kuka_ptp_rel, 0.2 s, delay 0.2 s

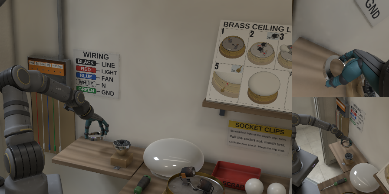R joints 73 -34 123 105 16 23 26, 342 407 82, 0 1 -100, 90 43 0, 77, tips 16 -3 104, 18 87 105, 2 85 105. Torso joints 537. Base. Camera 89 -1191 800, 27 91 -32, 96 -27 3

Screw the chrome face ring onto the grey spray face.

PTP_REL {A1 3.12, A2 5.03, A3 -1.40, A4 1.19, A5 -1.19, A6 0.67, A7 -5.44}
GRIP(61.7)
